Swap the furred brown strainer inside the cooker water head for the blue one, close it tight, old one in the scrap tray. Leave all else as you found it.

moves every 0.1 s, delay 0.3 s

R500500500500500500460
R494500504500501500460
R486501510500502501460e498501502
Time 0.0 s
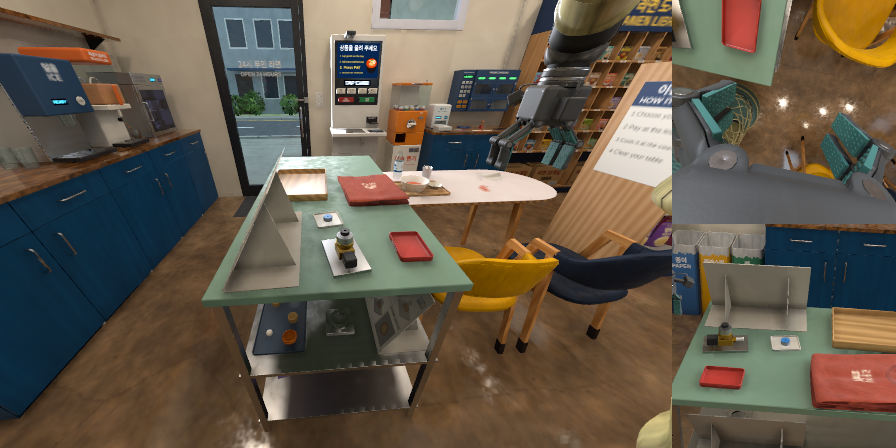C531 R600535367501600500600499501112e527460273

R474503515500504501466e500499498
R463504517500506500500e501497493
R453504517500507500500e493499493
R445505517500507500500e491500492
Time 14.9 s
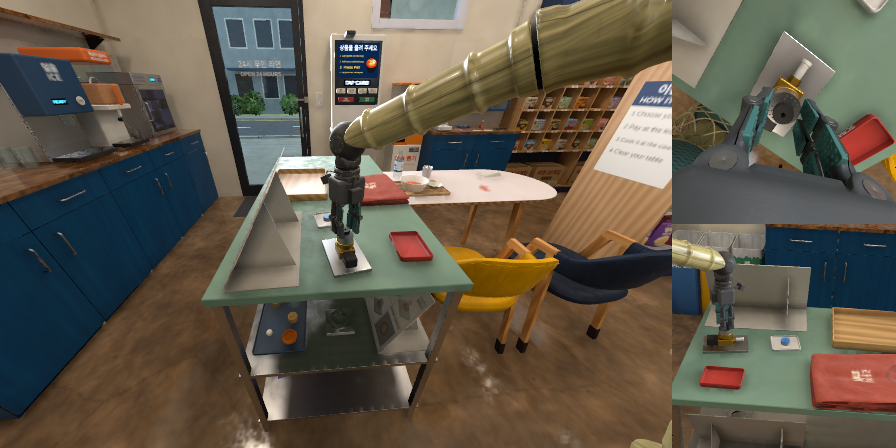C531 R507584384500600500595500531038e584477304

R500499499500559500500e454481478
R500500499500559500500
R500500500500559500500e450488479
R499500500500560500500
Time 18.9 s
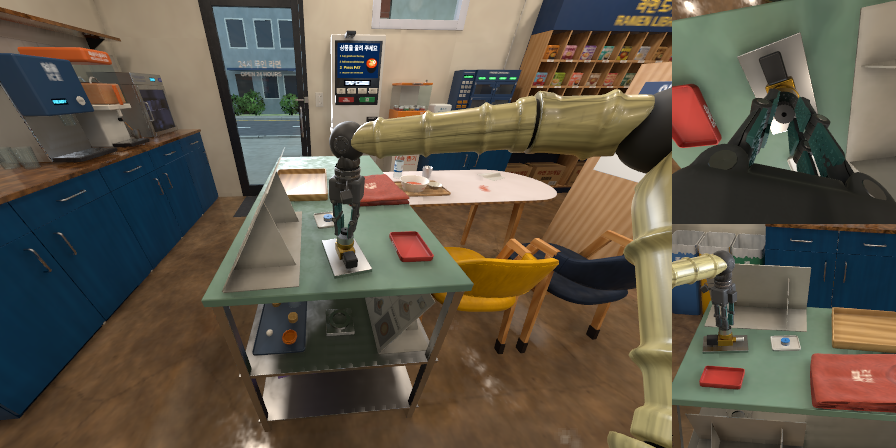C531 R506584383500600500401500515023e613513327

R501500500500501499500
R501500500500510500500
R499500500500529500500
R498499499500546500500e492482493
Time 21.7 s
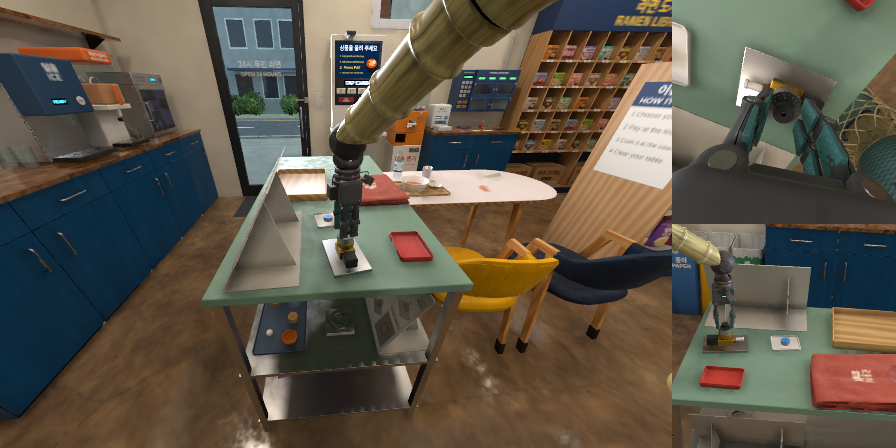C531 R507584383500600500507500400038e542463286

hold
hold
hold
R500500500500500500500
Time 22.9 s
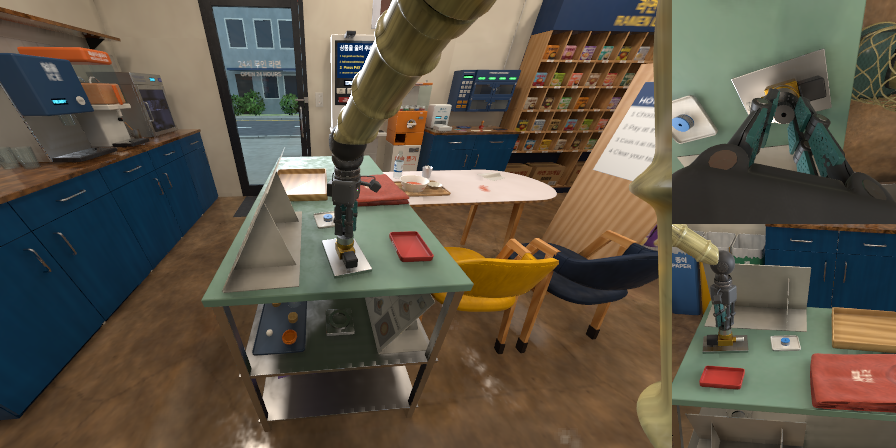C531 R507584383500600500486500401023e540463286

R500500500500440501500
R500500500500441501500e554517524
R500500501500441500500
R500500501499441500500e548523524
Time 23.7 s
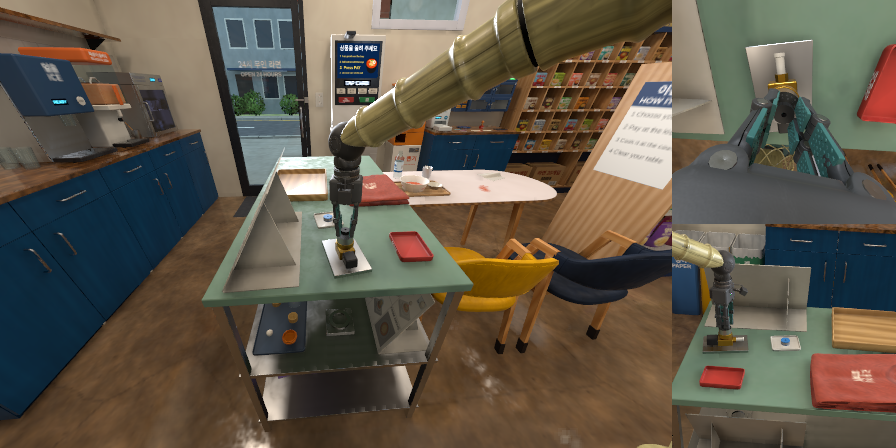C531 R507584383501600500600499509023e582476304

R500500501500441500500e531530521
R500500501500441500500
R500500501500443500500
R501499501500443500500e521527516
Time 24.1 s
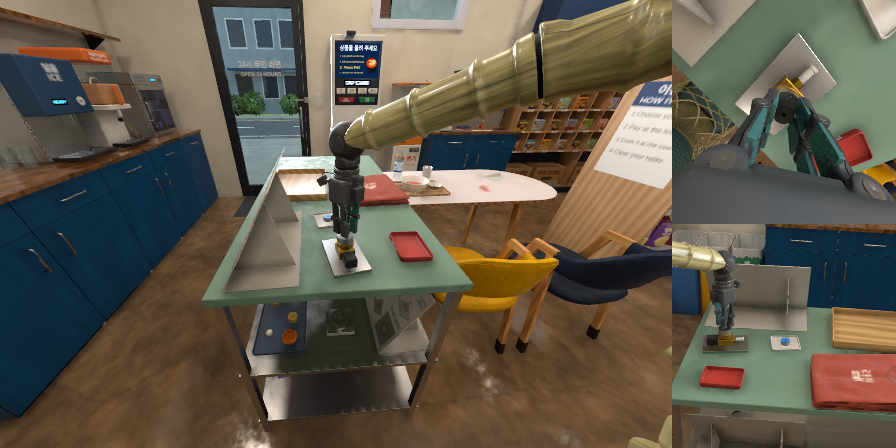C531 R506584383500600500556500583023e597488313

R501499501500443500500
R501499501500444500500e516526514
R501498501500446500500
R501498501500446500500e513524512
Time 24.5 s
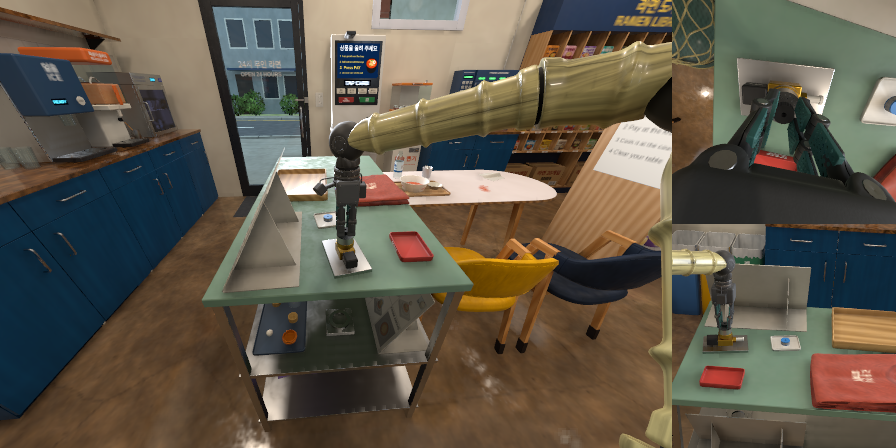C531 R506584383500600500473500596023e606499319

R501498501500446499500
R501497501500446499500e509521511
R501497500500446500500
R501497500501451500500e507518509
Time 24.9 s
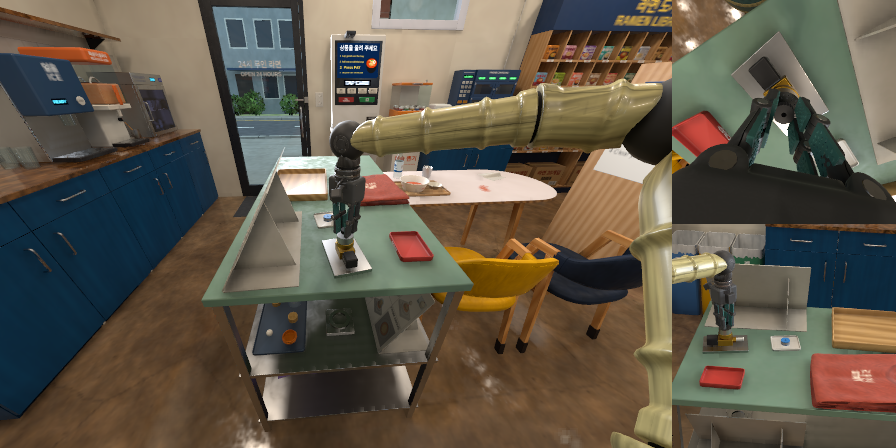C531 R506584383500600500411500546023e611509325

R501497500501471499500
R501497500500490499500
hold
hold
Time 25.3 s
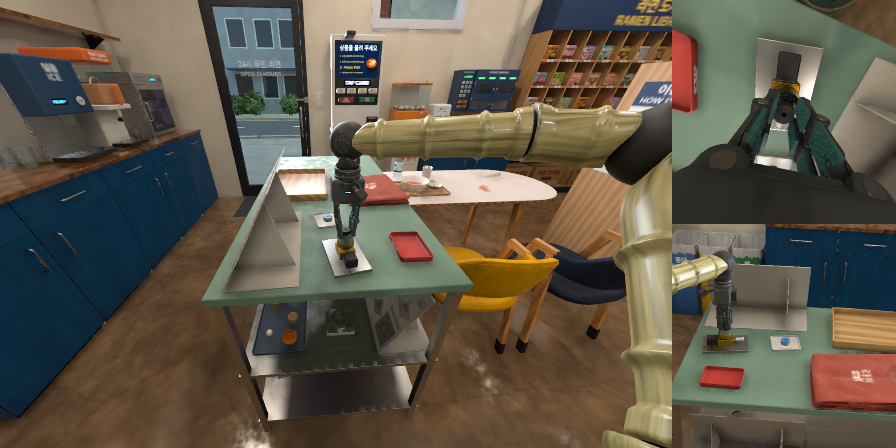C531 R506584383500600500402500482023e614517328

R500498500500502500514
R500500500500507500500
R499500500500525499500
R498500499500543499500e492484493
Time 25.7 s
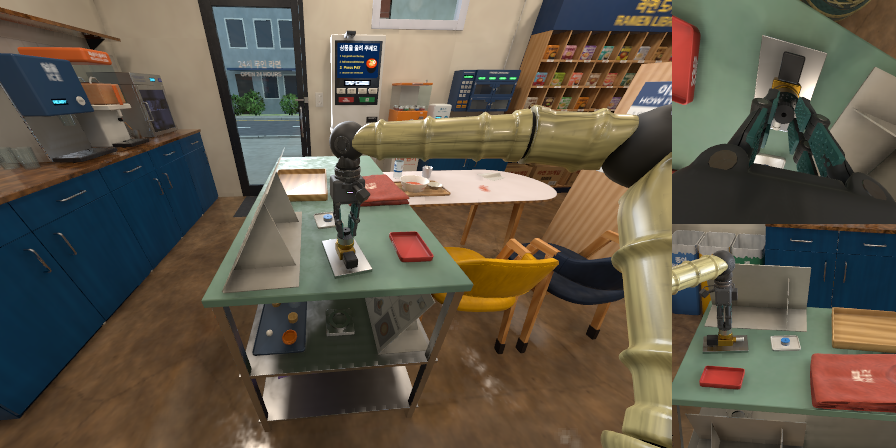C531 R506584383500600500402499481023e614517328

R498499499500552500500
R499500500500554500500e492479489
R499499501500554500500
R499499500500555500500e489478488
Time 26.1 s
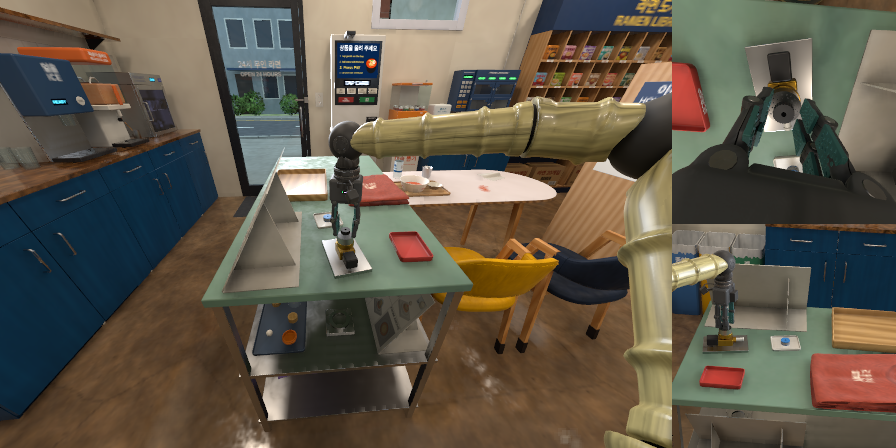C531 R506584383500600500406500535037e612511326

R500499500500555500500
R500500500500555500500e487476486
R500499500500556500500
R499499500500557500500e483474485
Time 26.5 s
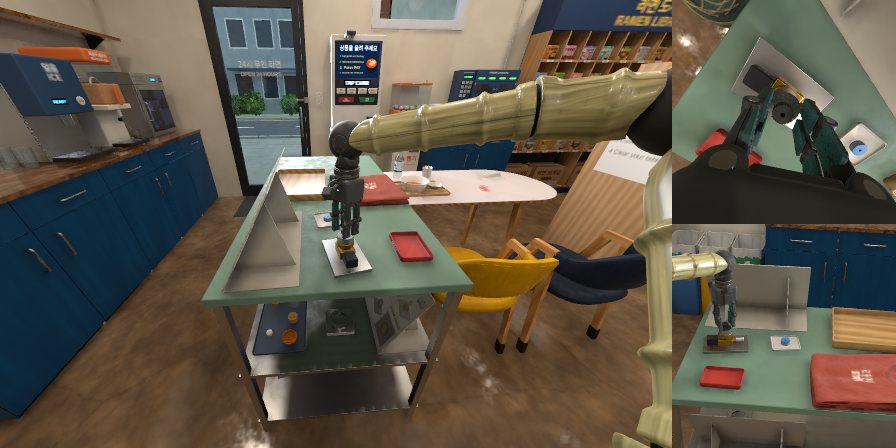C531 R506584383500600499461501592037e606501321

R500499500501557500500
R500500500500558500500e477474482
R500499500500559500500
R500499500500559500500e471473480
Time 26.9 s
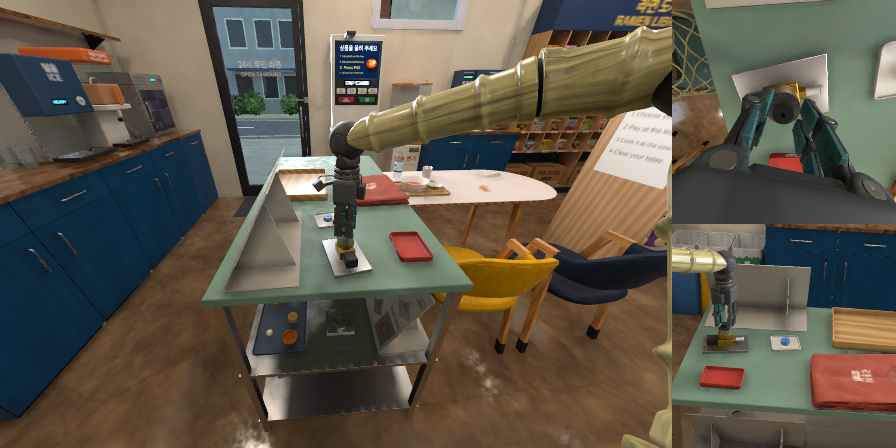C531 R506584384500600500544500590037e598490314

R500499499500559500500
R500500499500559500500e465474479
R500499500500559500500
R500499500500559500500e459478478
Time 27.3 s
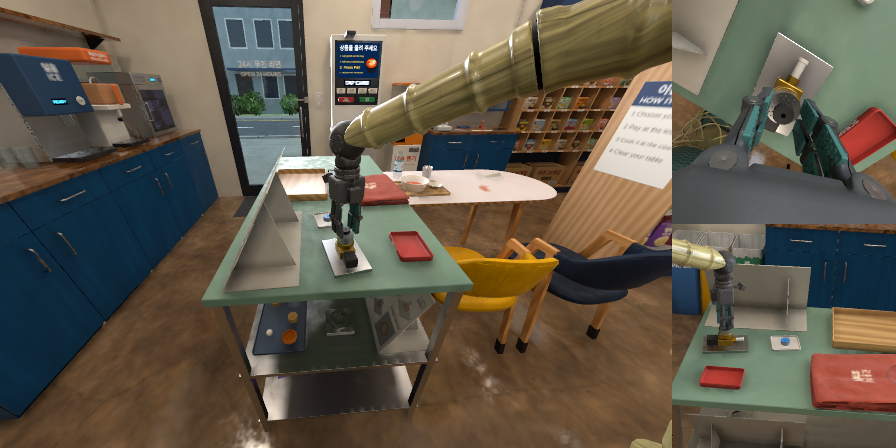C531 R507584384500600500598500522037e586478306

R499499499500559500500
R499500499500559500500e453482478
R499500499500559500500
R500500499500560500500e449488479
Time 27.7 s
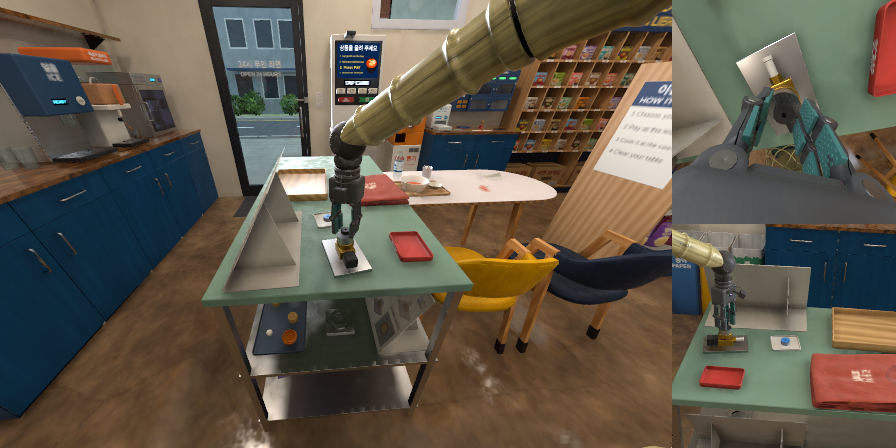C531 R507584384500600500578500438037e568468296

R500499499500559500500
R500500499500559500500e447496481
R499500500500552500478
R499500500500529500500
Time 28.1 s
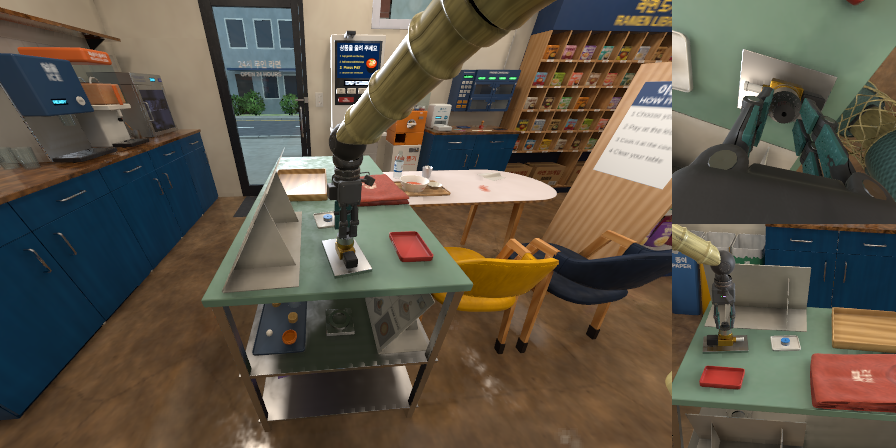C531 R507584383500600500500500400037e546463287

R500499500500501500500
R500500499500470500500
R500500499500448500500e550501517
R500500499500440500500
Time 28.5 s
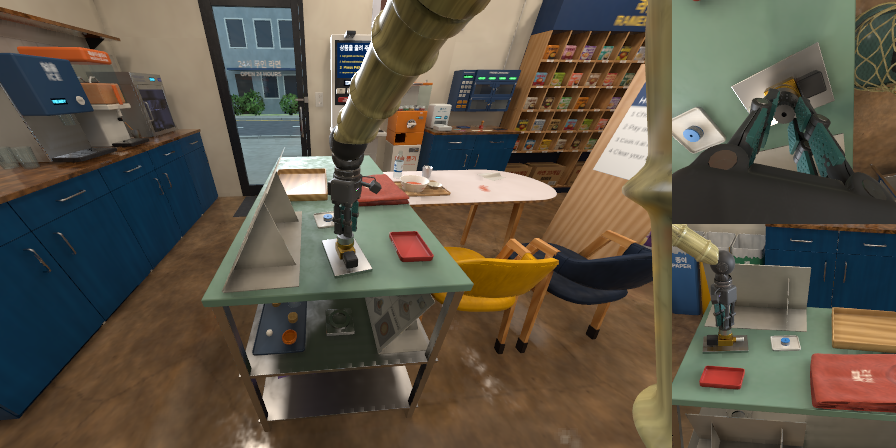C531 R507584383500600500457500410023e534463283

R500500500500439500490e558508522
R500500500500439500500
R500500500499439500500e556516524
R500499500499439500500
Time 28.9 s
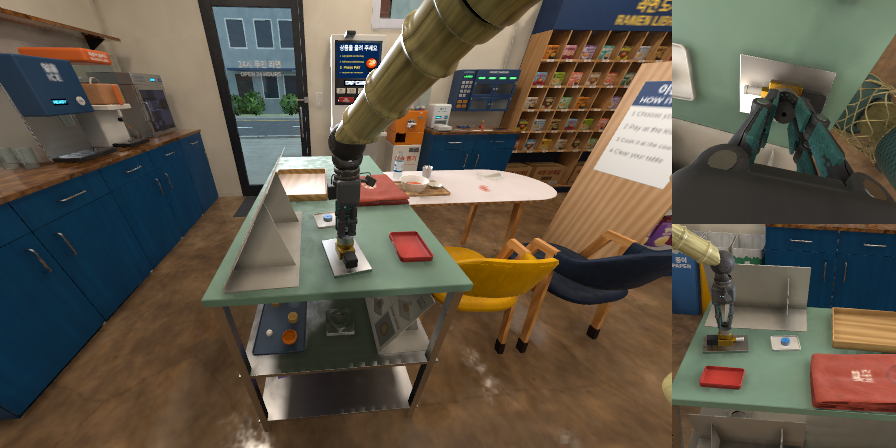C531 R507584383501600500536500407023e554465291

R500499501499439501500
R499499501499439501500e547526525
R499499501500440500500
R499499501500440500500e540529523
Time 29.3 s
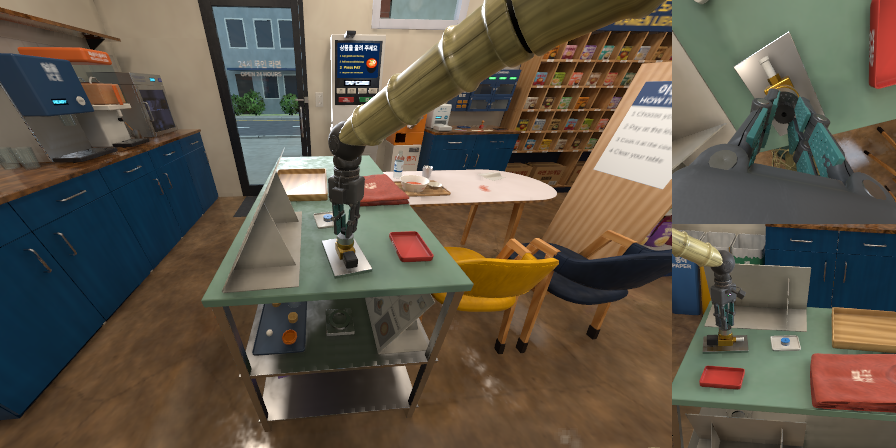C531 R507584383501600500596500470023e575472300

R499499501500440500500
R499499501500440500500e533530522
R499499501500440500500
R499499501500441501500
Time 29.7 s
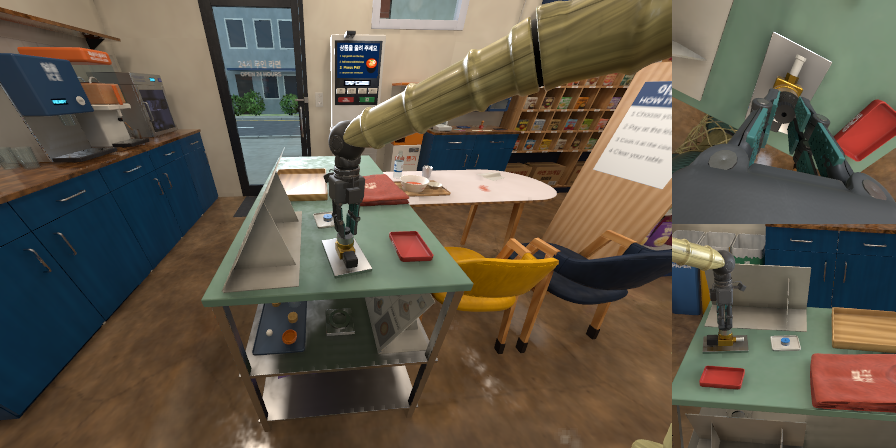C531 R506583383500600500583500556023e592483309

R499499501500442500500e523529518
R499499501500443500500
R499499500500443501500
R499499500500444500500e516526514
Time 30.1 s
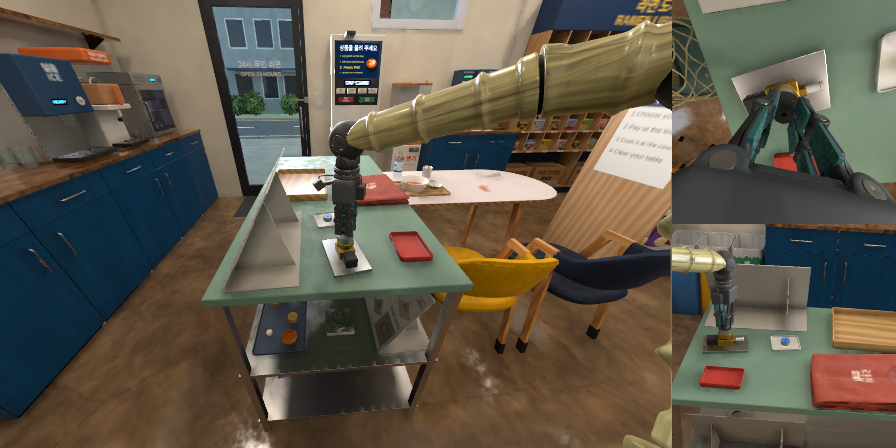C531 R506584383501600500509500600023e603495317

R499499500500445500500
R499499500499446500500e512525513
R499498499500446500500
R500499500500446500500e510522511
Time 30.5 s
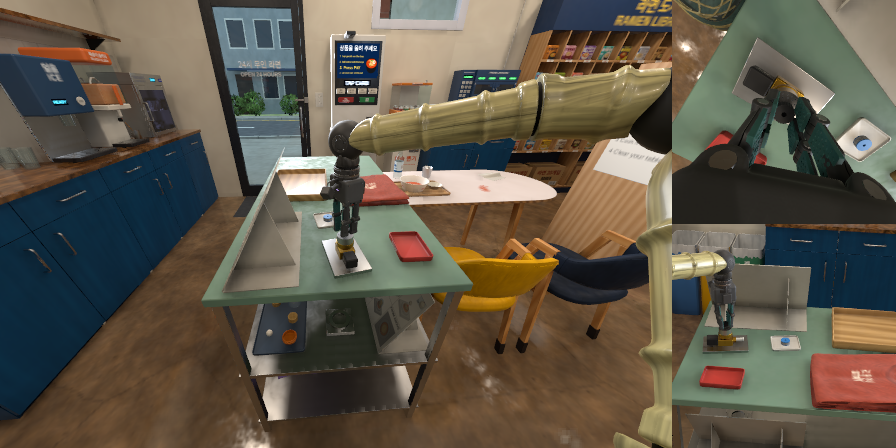C531 R506583383500600500432500573023e609506323

R500500500500446500500
R500501500500456500500e506518508
R500500499500477500500
R500499499
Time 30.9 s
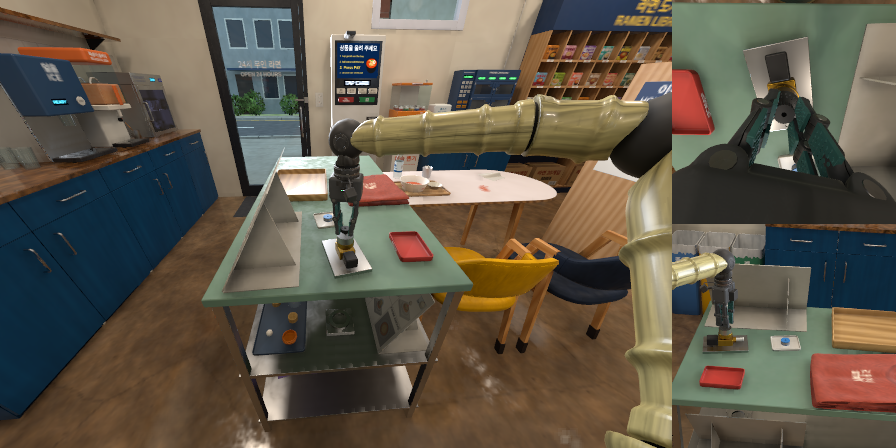C531 R506583383500600500400500501023e613515328

hold
hold
R500494500
R501487500500502500500
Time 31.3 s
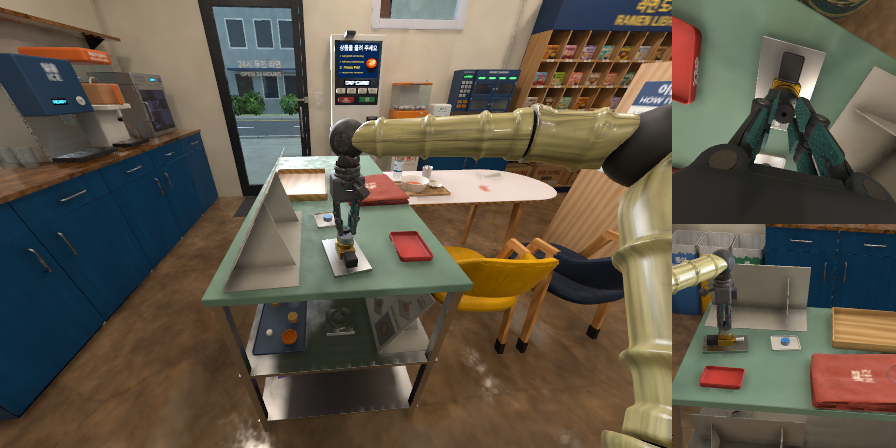C531 R506583383500600500402500481023e614517329

R507480501500509500500
R517478504500518500500
R532483508500529500500e517492484
R542492511500538500500e523496481
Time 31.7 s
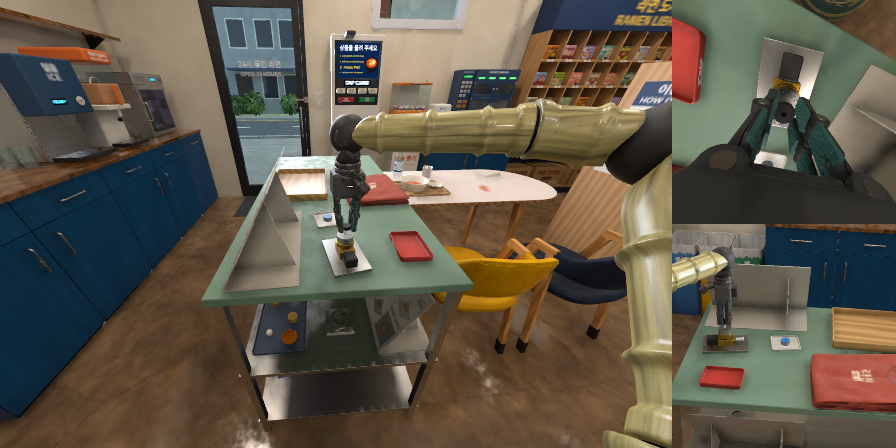C531 R508578383500600500401500487023e614515327

R544510512500542500500e524500482
R539526510500542500500e520503486
R527538508500542499500e514504492
R516542505500542499500e506503498
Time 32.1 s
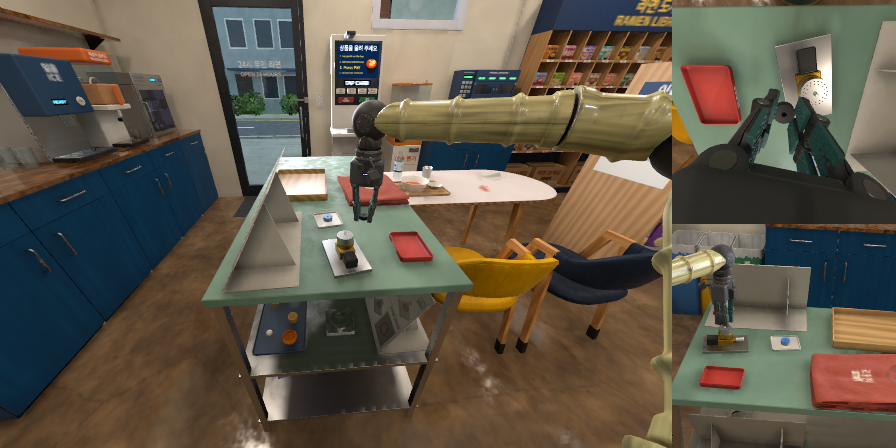C531 R524575388499600500408499538023e623513319

R508540502500542500500
R503536501500541500500
R501529500500533500500e496499502
R500523500501524500500e497501503
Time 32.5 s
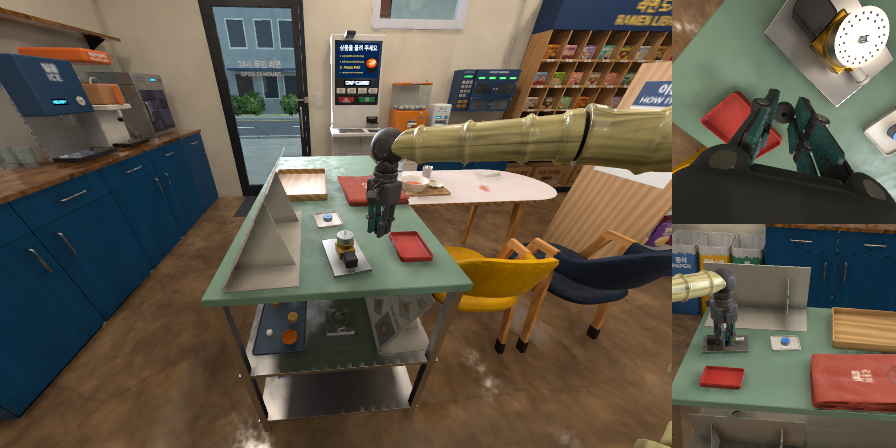C531 R532593390500600499448500586023e627514317

R500517500501513500500e499502503
R499511499
R499505500
R500501500
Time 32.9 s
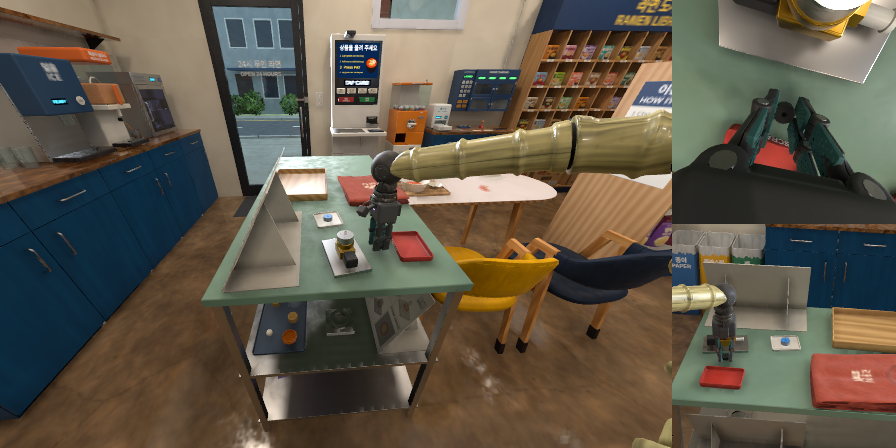C531 R533604390500600500483500599023e625514318

hold
hold
hold
hold
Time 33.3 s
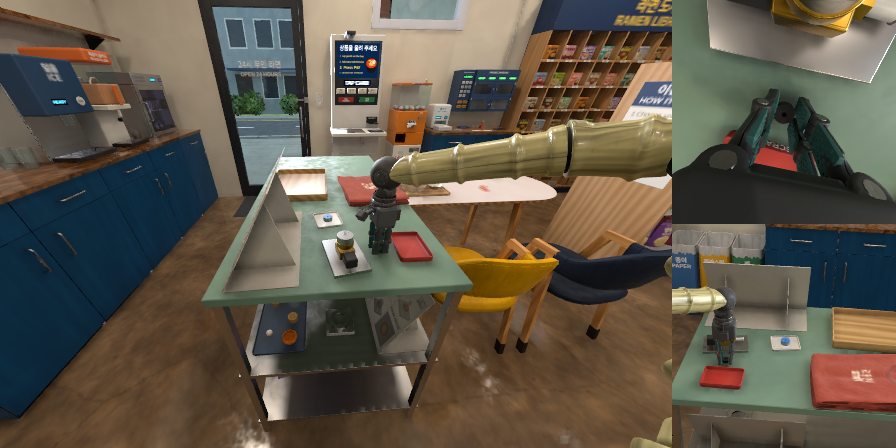C531 R533605390500600500483500599023e625515319

R500499500500500500519
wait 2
R499500500
R499495500
R499487500
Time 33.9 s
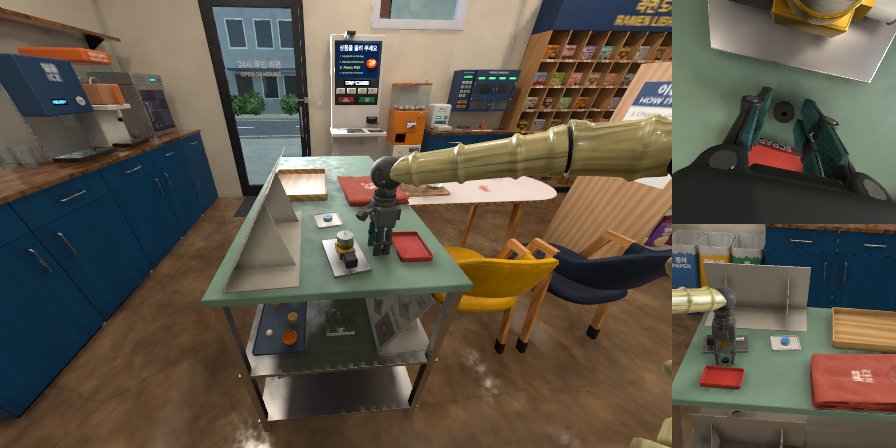C531 R533605390500600500483500599042e625515319

R499477499500505500525
R498469498500514500500e496486491
R493462497500524500500e491479489
R485455496499534500500e482470488
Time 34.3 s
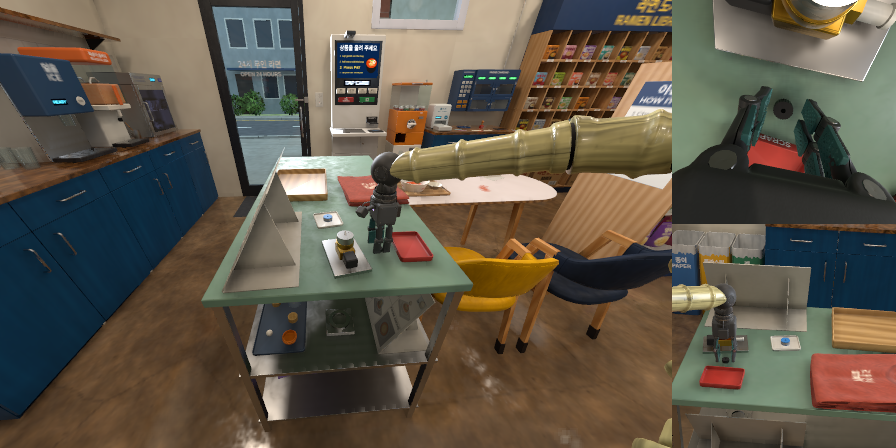C531 R533600390500600500486500599042e625512317

R476454494499540500500e473464488
R468458491500542500500e467463488
R464466490500542500500e463464488
R463475490500542500500e460467490
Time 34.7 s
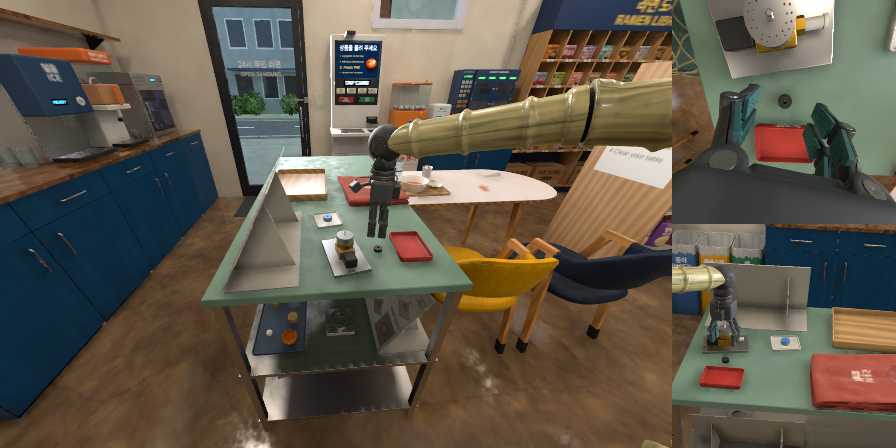C531 R527582388500600500533500595067e618500312

R466489492500542500500e461472491
R472505493500542500500e463476493
R481515495500538501500e470483495
R491519498500529501500e480490497
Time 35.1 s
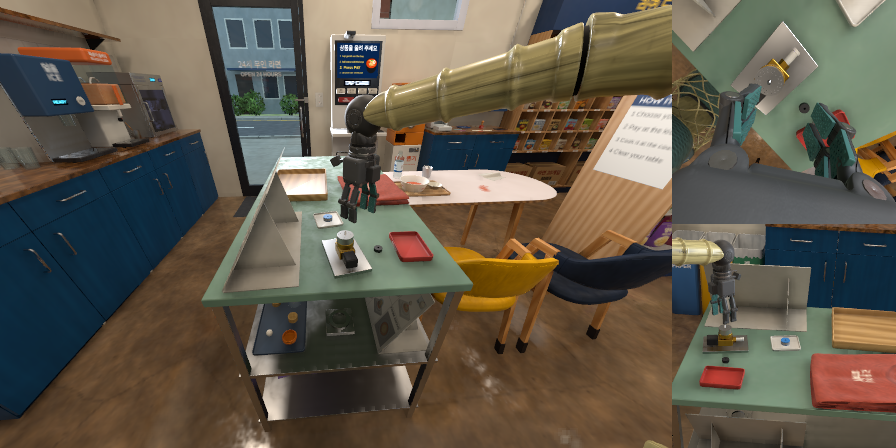C531 R512571385500600500583500556067e601486307

R498517499500518501500e489496499
R500513500500508500500e496499501
R500507500
hold
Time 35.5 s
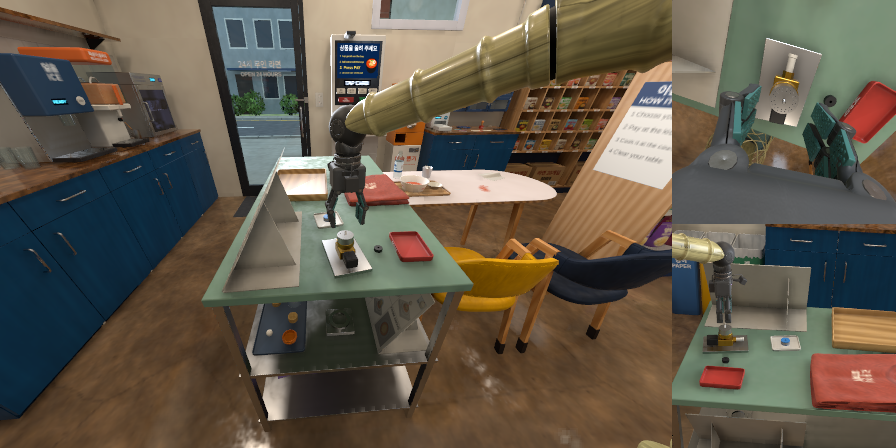C531 R507578383500600500599500515067e591480306

hold
hold
R500507500500500500496
R500515501
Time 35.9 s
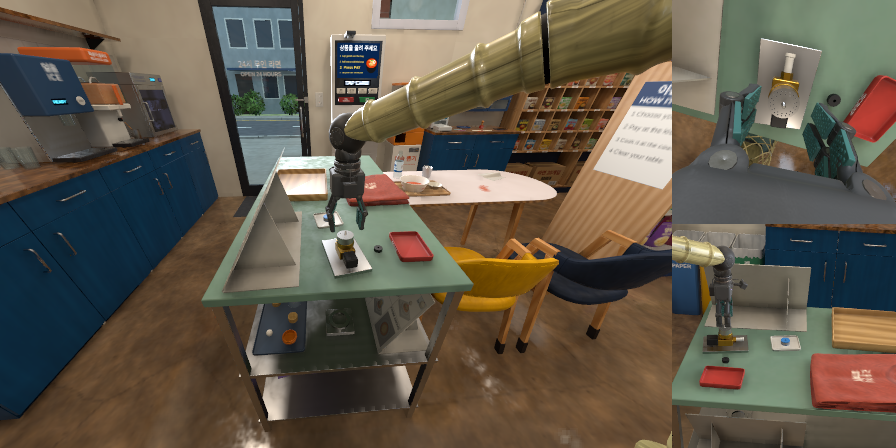C531 R507580383500600500599500514067e591481307

R500519501
R499518500
R499513500
R500509500
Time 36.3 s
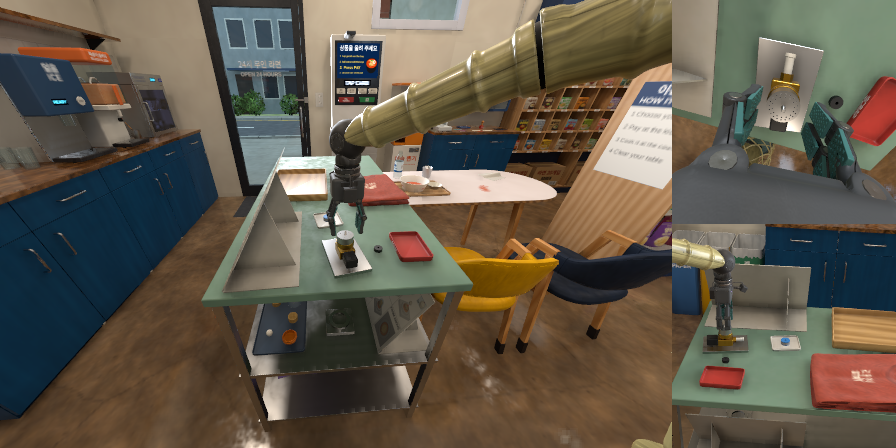C531 R507585384500600500599500514063e590482308

R500505500
hold
hold
R500500500500500500474
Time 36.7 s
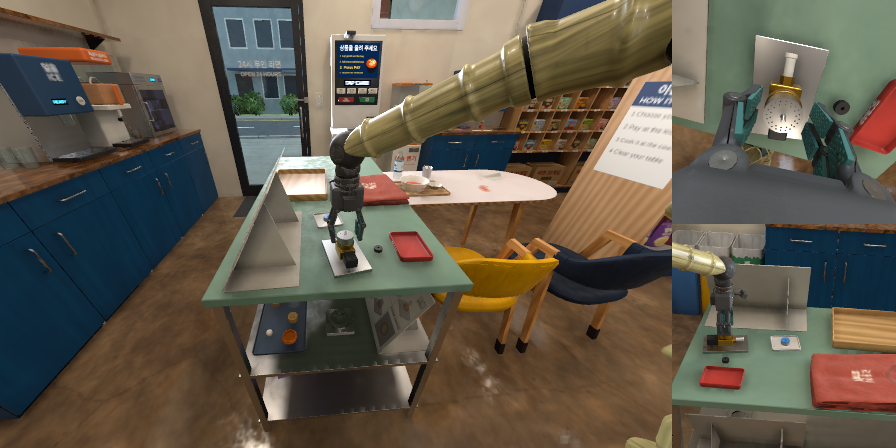C531 R507590384500600500599500514063e589483310

R500500500
hold
hold
hold
hold
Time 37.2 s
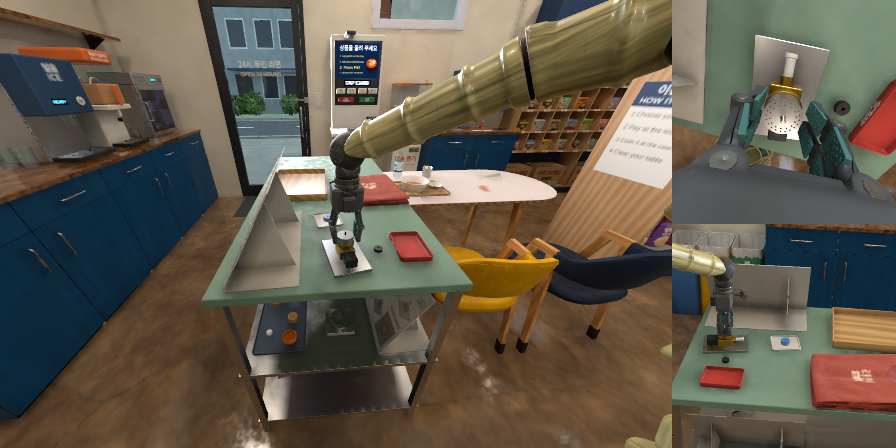C531 R507590384500600500599500514045e589483310

R500493500
R500485499e505499496
R500476499
R501472501
R505469506
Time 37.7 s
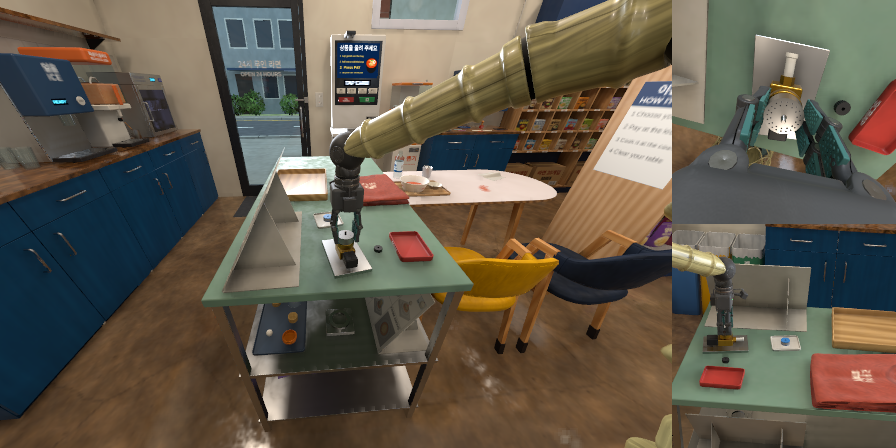C531 R507588384500600500599500514045e590482309

R512472514500500500490
R523485525e512508505
R530501535
R534516539
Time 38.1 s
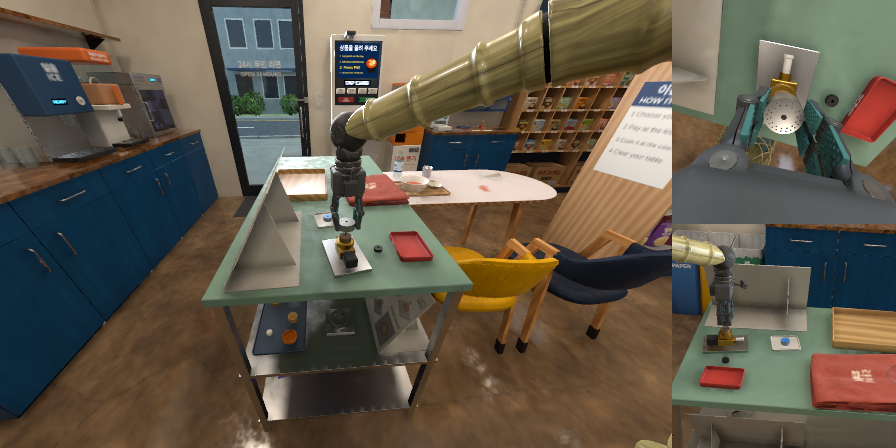C531 R508576385500600500599500514045e592480306

R533526538
R527534531e509522520
R521539524e508522520
R514539516
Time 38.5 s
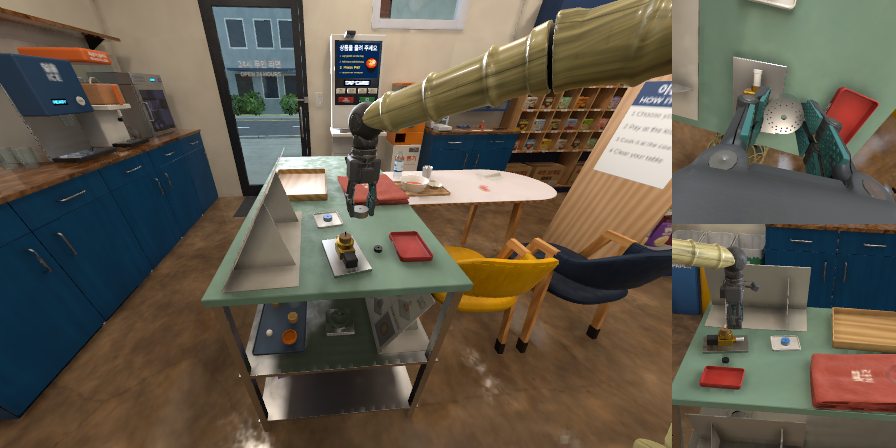C531 R521578400500600500599500514045e597488312

R507536509
R502531503
R500525500
R500518499
